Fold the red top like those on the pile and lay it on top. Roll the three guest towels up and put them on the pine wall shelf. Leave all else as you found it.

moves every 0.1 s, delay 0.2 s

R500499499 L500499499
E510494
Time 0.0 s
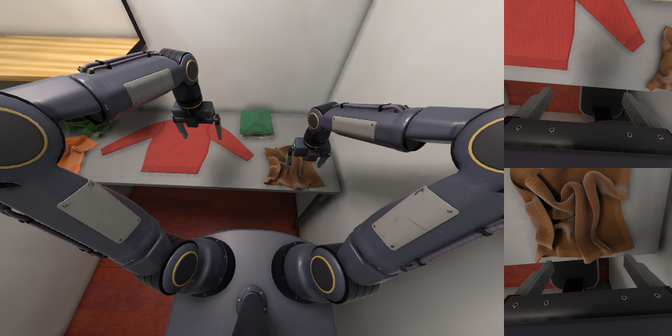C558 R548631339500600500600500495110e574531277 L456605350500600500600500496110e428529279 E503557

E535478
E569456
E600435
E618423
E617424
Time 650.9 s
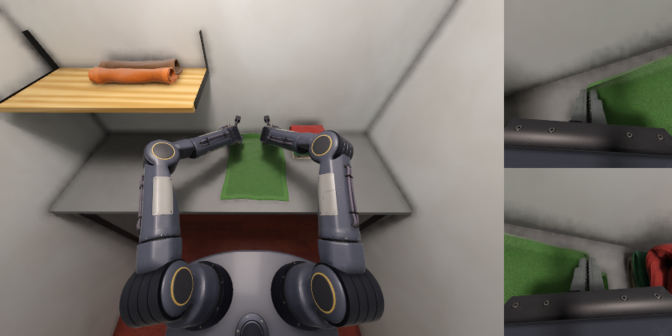C552 R531659430524567570591459507003e555582331 L469659430486569571590539480002e430592332 E500552

R499497503 L501497503
R499496506 L502496505
R499496506 L502496504
R500496505 L500496503e502506502
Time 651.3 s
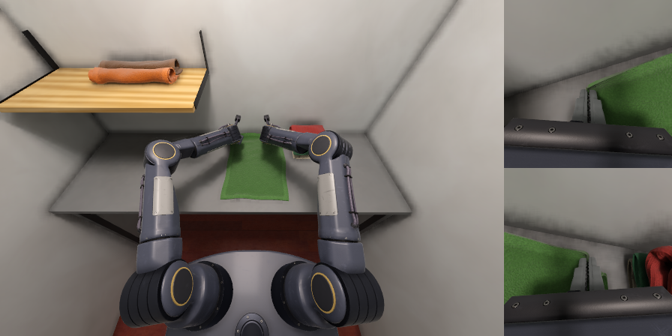C552 R531658432524567570591459507003e554583331 L470658432486569571590539480002e431593332 E500552

R501497503 L499497502
R503497502500500500519 L497498502500500500519
R504498501 L497497501
R505497501500500500529 L496497501500500500530
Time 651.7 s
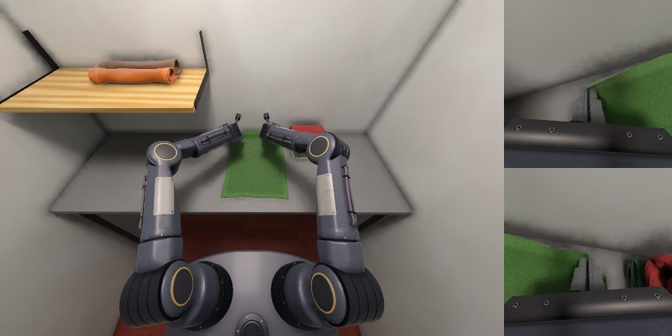C552 R531657434524568570591459507003e554584332 L469657433486569571590539479002e431594332 E500552

L496497500
R503495500 L497495499
R500489498 L499489498
R499483496 L500484496
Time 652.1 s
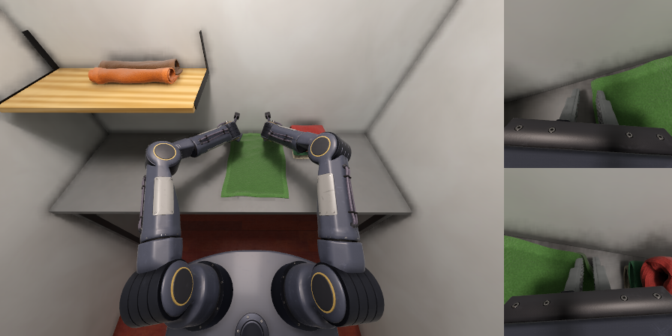C552 R533656434524568570591459507032e554584331 L468656433486569571590539479032e430593332 E500552

R497481493 L500481494
R497484489500499500500 L501483489
R497487483500497500500e510485493 L502487482500501501500
R497491472499495499500e515479489 L504491472500503502500
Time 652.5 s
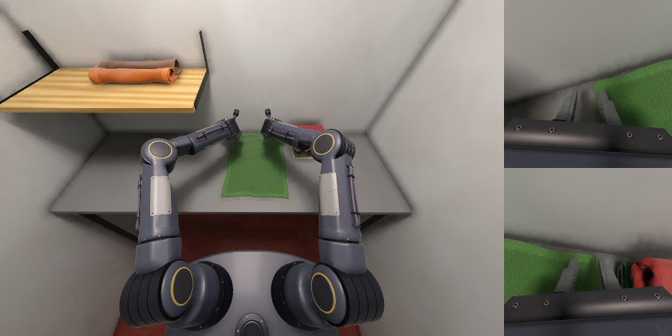C552 R532649431524568570591459508032e556579329 L468649431486569571590539479032e429589330 E500552

R498494460498491498500e519472484 L505494461499506503500
R498495454497489498503e520470481 L506495456498507503500
R500497458497490498500 L505496459498506503500
R499497465498491498500 L505498466498505502500e488488490
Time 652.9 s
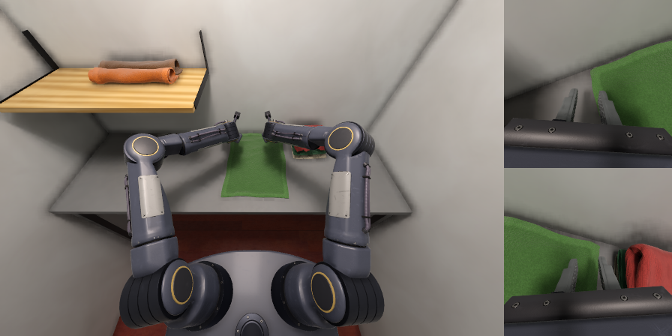C552 R531647418518569570589458519032e563567323 L470647418489569571587542473032e422580326 E500552

R500499469498492498500 L504499469498505502500e489491491
R499499466498491498500 L503498466498506503500e489489490
R499498457497488497500 L504497458498508504500e488484487
R499498449496485496500 L503498451497510504500
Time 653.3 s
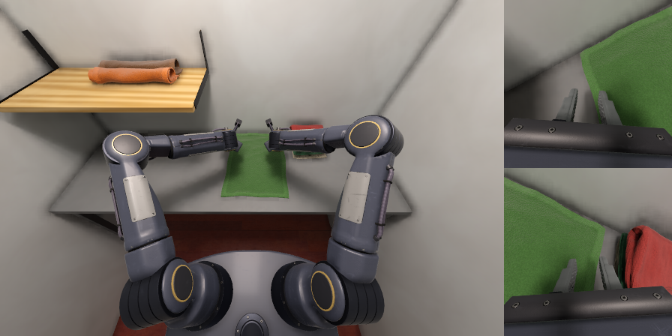C552 R531646402510570570583456533035e568559316 L472646402492571570582544464032e417575321 E500552

R500499449494485495500 L502499450495512505500
R500500456493486495500 L500500456493512505500
R500500466492489495500 L500500466492511505500
R500500473492491496500 L500500473492509504500
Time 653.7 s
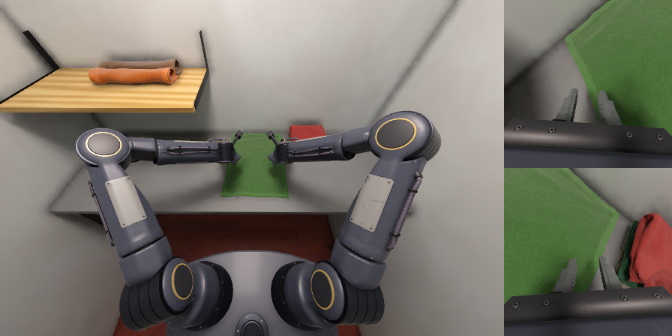C552 R530646385501575567573454550035e574550307 L472646385498575567573547450032e412566314 E500552

R500500477493491497500 L500499477493508503500
R501499477493491497500 L500499477493509503500e492494490
R501499478492491497500 L500499478492509503500e492496491
R500499478492491497500 L499500478492509503500
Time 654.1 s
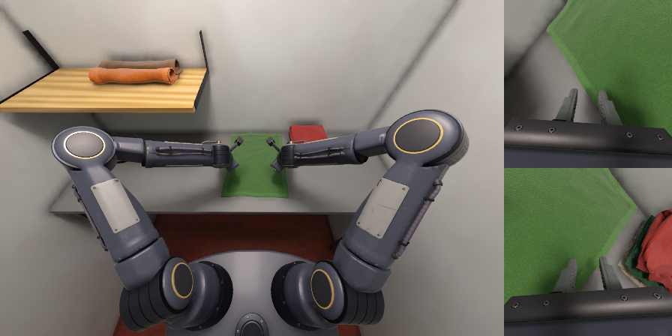C552 R531646374497582557562457565035e575546301 L472646374502582557562544435032e409562309 E500552

R500500478492491498500 L500499478492510502500
R500500478492491498500 L500499478492510502500
R500500479492491498500 L500499480492509502500
R500499481493491498500 L499500481493509502500
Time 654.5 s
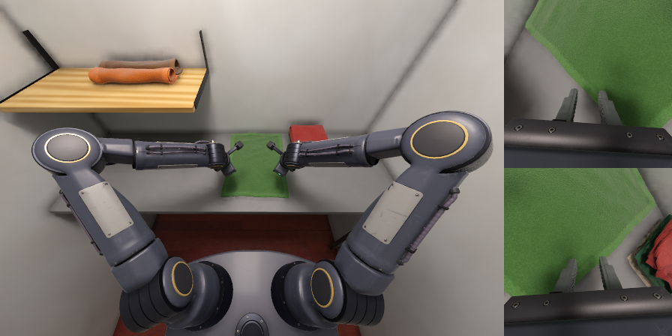C552 R531646366493587548553462576035e578544297 L472646366506587548552538424032e406560305 E500552

R501499481493491499500 L499500481493510501500
R500499481493490499500 L499500481493510501500
R500500482494490499500 L499500482493509501500
R500500483495491500500 L500499483494509500500e491504496
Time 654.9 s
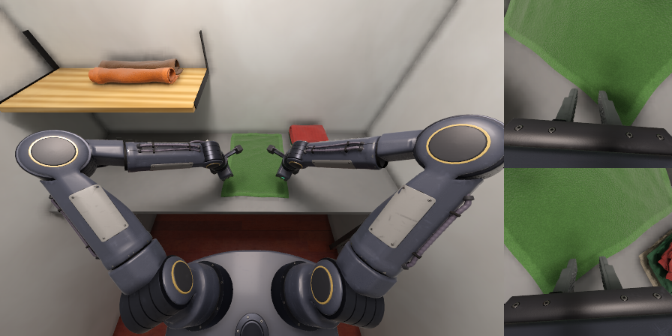C552 R531646358489592537540470587035e582544294 L472646358511592537539530413032e404559302 E500552

R500500483495491500500 L499500483495509500500e490505496
R500500483494491500500 L499500483495510500500
R500500484494490500500 L500500484495510499500
R500500485495491501500 L500500485495509499500
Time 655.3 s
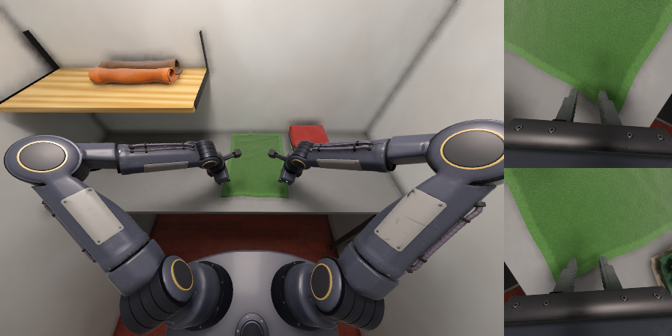C552 R531646351485595528528477593035e586545292 L471646351515595528527523407032e400560300 E500552

R500501485495491501500 L499501485495509499500
R500501485495491501500 L499501485495509499500
R500501486495490502500 L499501486495509498500
R500501487496490502500 L499500487495509498500
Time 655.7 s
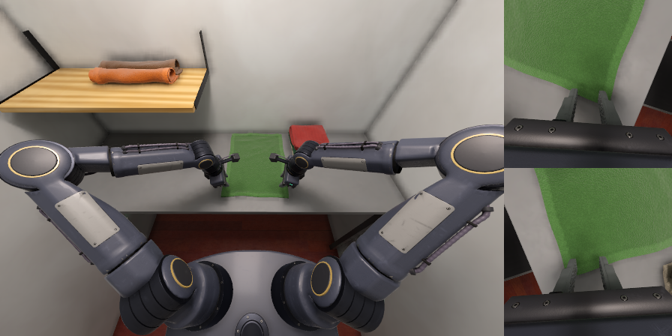C552 R531647346481596520517483597035e590546291 L471647346519596520516517403032e397562298 E500552

R500501487496491502500 L499500487495509498500
R500500488496492502500 L499500489497508498500
L499500493498505499500
L500500497
